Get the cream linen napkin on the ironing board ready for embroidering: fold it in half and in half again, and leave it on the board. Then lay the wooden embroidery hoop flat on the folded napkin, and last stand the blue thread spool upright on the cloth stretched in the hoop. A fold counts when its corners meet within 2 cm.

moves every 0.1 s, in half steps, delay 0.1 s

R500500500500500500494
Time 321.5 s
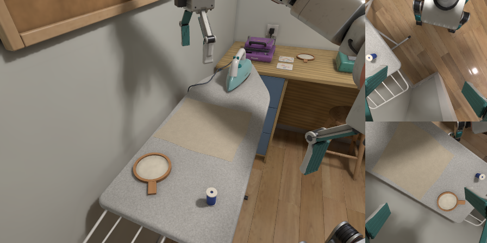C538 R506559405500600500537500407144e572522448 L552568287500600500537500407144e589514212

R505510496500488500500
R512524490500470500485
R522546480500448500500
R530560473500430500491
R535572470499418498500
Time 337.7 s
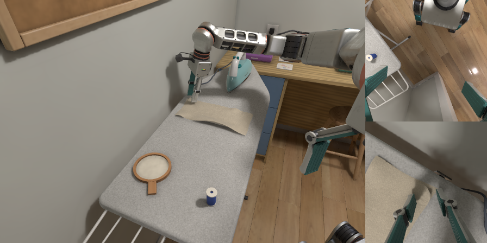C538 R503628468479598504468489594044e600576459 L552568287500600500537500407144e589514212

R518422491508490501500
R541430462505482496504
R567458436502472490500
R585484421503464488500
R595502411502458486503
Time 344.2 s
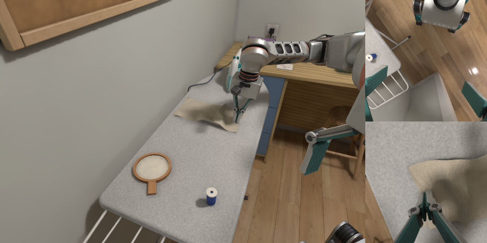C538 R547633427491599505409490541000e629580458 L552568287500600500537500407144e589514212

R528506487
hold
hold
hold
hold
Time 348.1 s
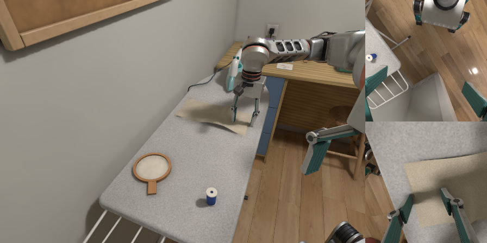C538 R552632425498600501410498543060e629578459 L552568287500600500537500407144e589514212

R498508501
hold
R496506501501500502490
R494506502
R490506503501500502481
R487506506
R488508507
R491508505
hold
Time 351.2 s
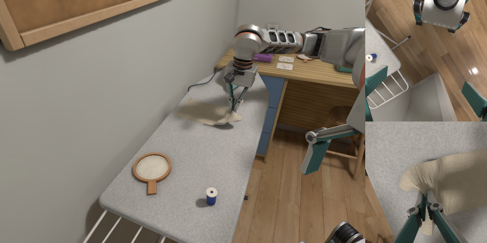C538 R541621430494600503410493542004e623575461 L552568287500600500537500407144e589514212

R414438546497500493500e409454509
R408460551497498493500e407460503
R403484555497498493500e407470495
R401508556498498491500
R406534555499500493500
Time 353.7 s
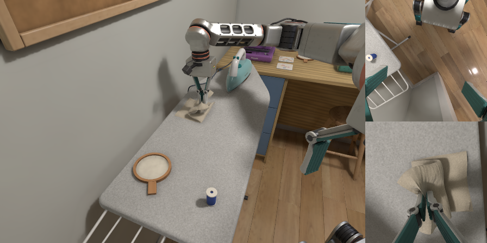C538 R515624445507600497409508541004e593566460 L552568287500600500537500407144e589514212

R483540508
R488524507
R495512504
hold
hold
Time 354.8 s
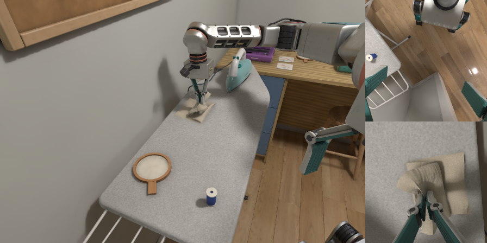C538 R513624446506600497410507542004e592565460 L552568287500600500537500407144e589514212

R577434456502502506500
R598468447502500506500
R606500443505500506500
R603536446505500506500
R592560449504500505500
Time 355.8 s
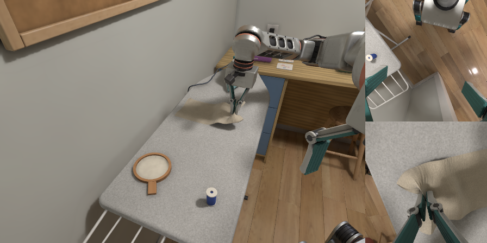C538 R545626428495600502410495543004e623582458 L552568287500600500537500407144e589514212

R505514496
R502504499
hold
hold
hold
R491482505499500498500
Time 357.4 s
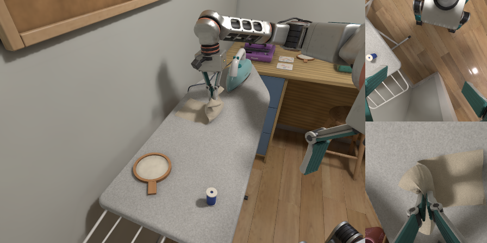C538 R523616440510599495410511543004e598566461 L552568287500600500537500407144e589514212

R486502508500500500500
hold
R500502500500500500500
hold
hold
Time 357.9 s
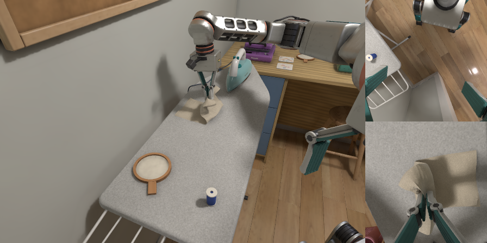C538 R520616442511599495410512543004e595564461 L552568287500600500537500407144e589514212

hold
R488510507497500497500
R474522516497500493500
R462538523495500491500
R459546523497500490500
R465546520497500493500
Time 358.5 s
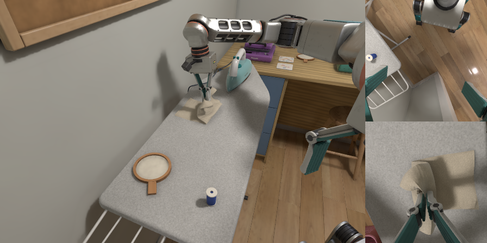C538 R516620444515599493411516542004e590562460 L552568287500600500537500407144e589514212

R475540517
R486526511499500498500
hold
hold
hold
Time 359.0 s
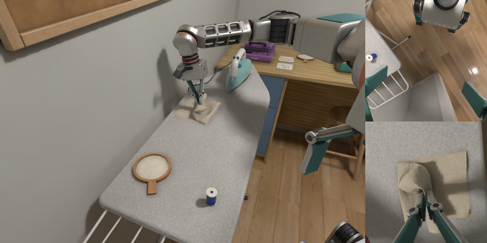C538 R511627447519598491412521542004e583558458 L552568288500600500537500407144e589514212

hold
R488504504501500502500
R475506510501500504500
R469506512502500506500
R472504513502500506500
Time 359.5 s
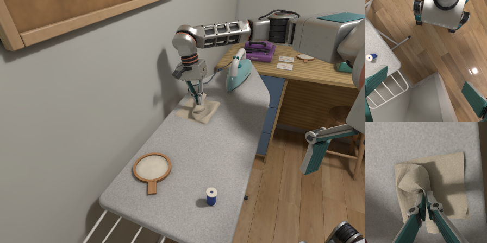C538 R510628448518598492412520542004e582557457 L552568287500600500537500407144e589514212

R482504509
hold
R496500501
hold
hold
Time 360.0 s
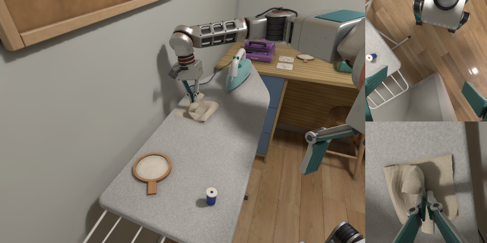C538 R506628450516598492411517542004e579555457 L552568287500600500537500407144e589514212

hold
hold
hold
R493502503502490506506
R487504506505482509540
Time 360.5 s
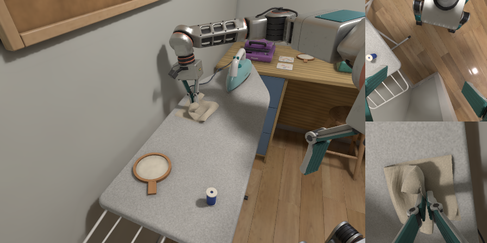C538 R506628450515599493411517542004e579555457 L552568287500600500537500407144e589514212

R485502507505484509540
R483496508505492509532
R470494514508500517500
R453492522513506528500
R442490526514508537500
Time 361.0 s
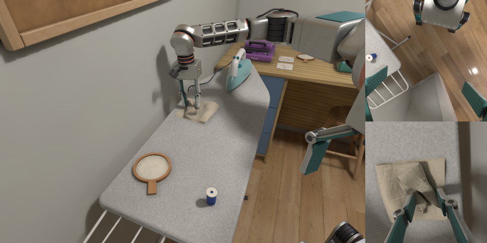C538 R501628452507600498407507536045e580556457 L552568287500600500537500407144e589514212

R443484525516508539509
R465458508510504528500
R492430486506502513523
R513416459496504495500
R522420441492506483522
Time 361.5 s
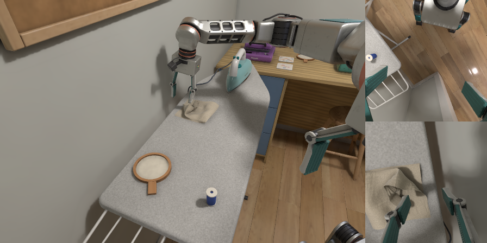C538 R493619454486599506409485540077e586561458 L552568287500600500537500407144e589514212

R521438440490506478500
R517458451491504479500
R511478468493502485500
R506490485
hold
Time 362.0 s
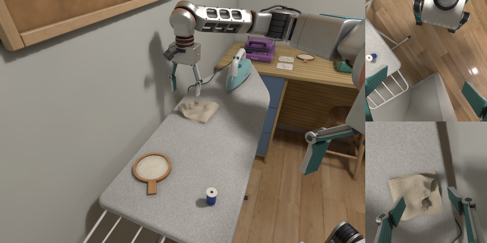C538 R497609443499600500410499543090e580555457 L552568287500600500537500407144e589514212

hold
hold
hold
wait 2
R502512519502500499483
R504526540500500497460
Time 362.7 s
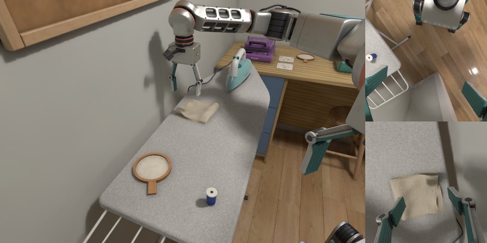C538 R497608443500600500410500543090e580554457 L552568287500600500537500407144e589514212

R508546571499500496460
R510560589497502497460
R511570591497502497465
R511574578499500496500
R506568549
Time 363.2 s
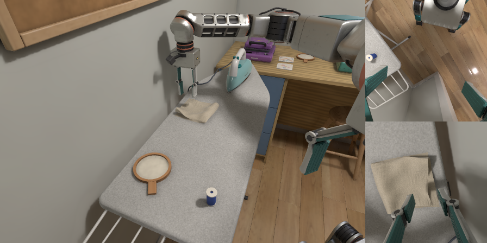C538 R499620459503600498410503544044e581556457 L552568287500600500537500407144e589514212

R502558524
R501536507
R500518500
hold
hold
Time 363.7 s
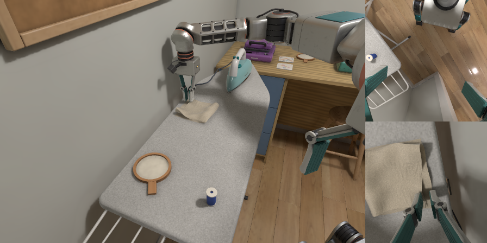C538 R499629464504600499410504543016e580556457 L552568288500600500537500407144e589514212

R500500500
hold
R500508500
R500516500
R500518500
R500516500
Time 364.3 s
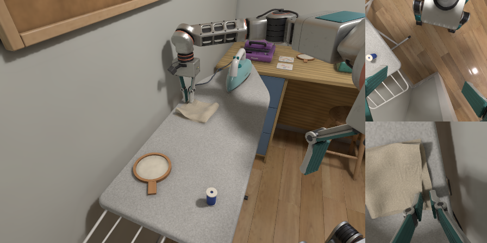C538 R499631463504600499410504543016e580557457 L552568287500600500537500407144e589514212

hold
R500504500500500500493
R497504503
R495504504499500498492
R493504503497500497497
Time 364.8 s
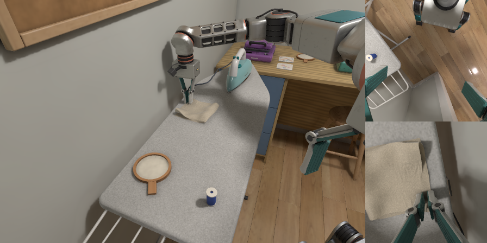C538 R499632464504600499410504543007e580556457 L552568287500600500537500407144e589514212

R493504503
R493504503
hold
hold
hold
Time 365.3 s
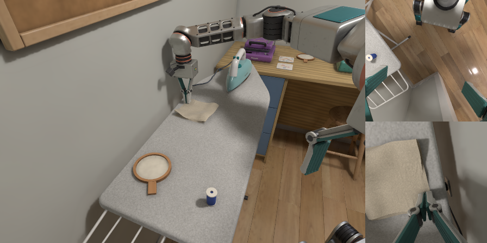C538 R498632464505600498410506543001e577554456 L552568287500600500537500407144e589514212

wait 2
R501486502500500500507
R500468500500500500525
R497444487
R495430471501500502537
R488430443503500503500
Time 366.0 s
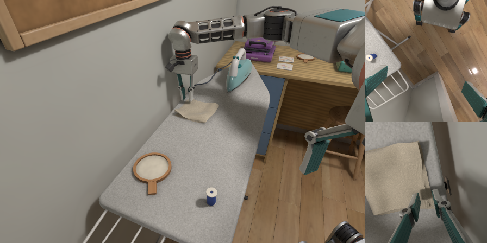C538 R498626463505600497410506543030e578554456 L552568288500600500537500407144e589514212

R483442421504500505524
R481452413502500506500
R484460416501500504510
R489470435501500504500
R491480453
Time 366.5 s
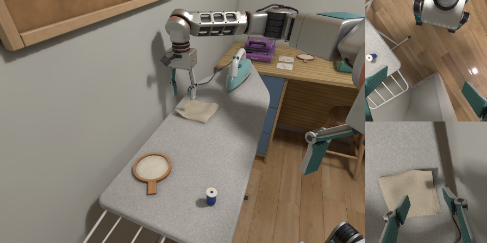C538 R494614447501600500410501543070e578553456 L552568287500600500537500407144e589514212

R496490475
hold
hold
hold
R500508516501500502489
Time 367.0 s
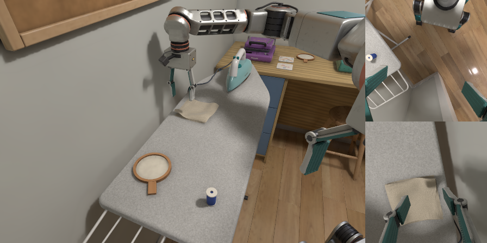C538 R493613442500600500410500543070e576552455 L552568287500600500537500407144e589514212

R502516534500500503467
R504526559502502506500
R504534579503500507460
R504538592505500509460
R505544596505500509470
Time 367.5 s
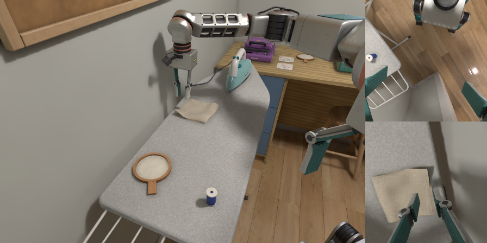C538 R494617453497600501410497543025e579555457 L552568287500600500537500407144e589514212

R505550583503500507500
R504554566502500506500
R503552539503500503500
R501544517
R501528504
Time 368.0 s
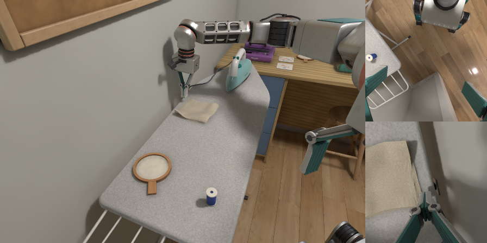C538 R495628468493600503410492543000e583561458 L552568287500600500537500407144e589514212

hold
hold
hold
R502506499
R502512499
R503516497
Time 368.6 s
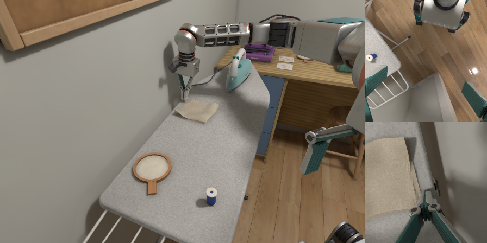C538 R495631468492600503410492543000e584562458 L552568287500600500537500407144e589514212

R502512499
R502508499
hold
R504502505
R505502509
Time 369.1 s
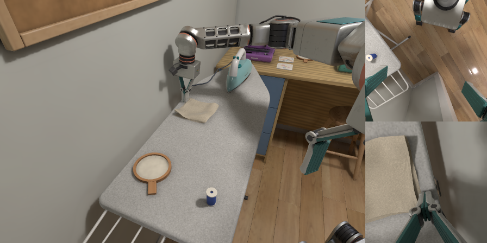C538 R495633468492600503410492543000e584562458 L552568287500600500537500407144e589514212

R507502512
R509502511
R508502509
R504498505500500500510
R503482500500500500507
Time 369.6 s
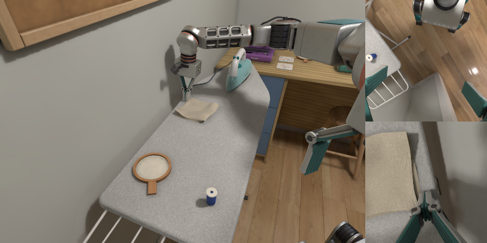C538 R497633470492600503410492543000e585563458 L552568287500600500537500407144e589514212

R502460496500500500530
R503438475
R501426450499500496540
R498430417498500494540
R493440395498500491540
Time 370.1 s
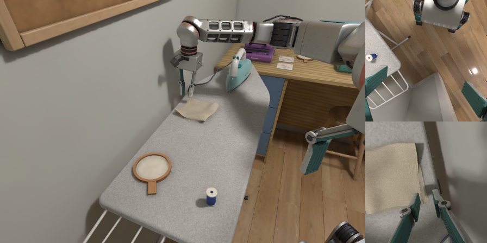C538 R497622464493600503410492543040e586563458 L552568287500600500537500407144e589514212

R491452387495500491534
R490458392495500491530
R494468415497500493500
R495478440
R499488467497500497500
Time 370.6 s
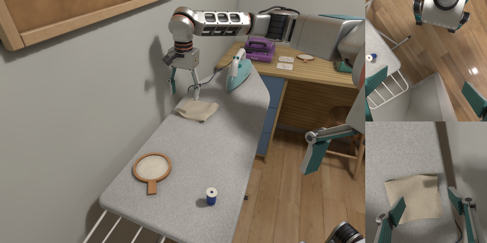C538 R496612443499600501410498543090e580555457 L552568287500600500537500407144e589514212

hold
R500500497
hold
hold
R495500484500500500503
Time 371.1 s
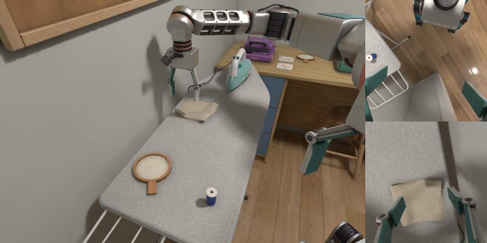C538 R495611440500600500410500543090e578553456 L552568287500600500537500407144e589514212

R487500464500500500510
R477500433
R469500410500500500509
R462500389
R459500379498498501507
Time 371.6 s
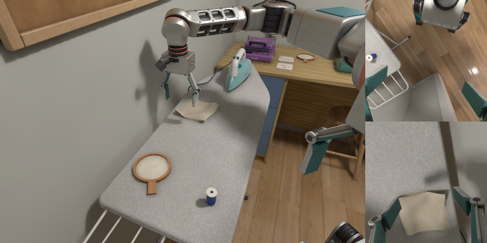C538 R491612428500600501410500544107e573548454 L552568288500600500537500407144e589514212

R458500374
R458500374498500501508
R457500373e427440428
R457500373498500501507e428440420
R457498373e429444411
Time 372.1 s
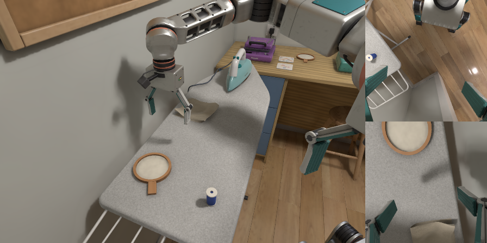C538 R482612401500600501410500543126e557534441 L552568288500600500537500407144e589514212

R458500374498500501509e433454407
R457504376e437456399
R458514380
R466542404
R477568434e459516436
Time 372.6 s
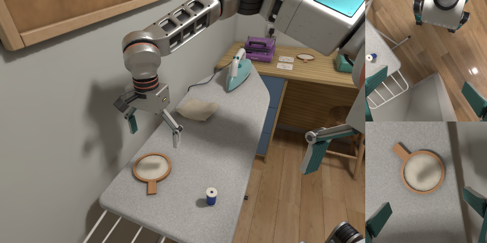C538 R473613374500600501410500543139e542523419 L552568287500600500537500407144e589514212

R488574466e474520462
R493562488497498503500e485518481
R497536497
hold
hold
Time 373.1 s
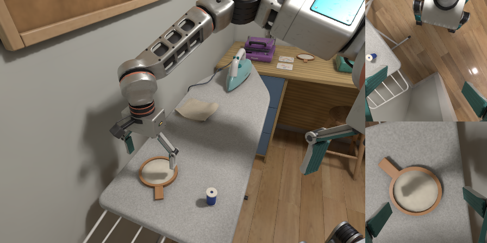C538 R471625368500600500410500543139e535526410 L552568287500600500537500407144e589514212

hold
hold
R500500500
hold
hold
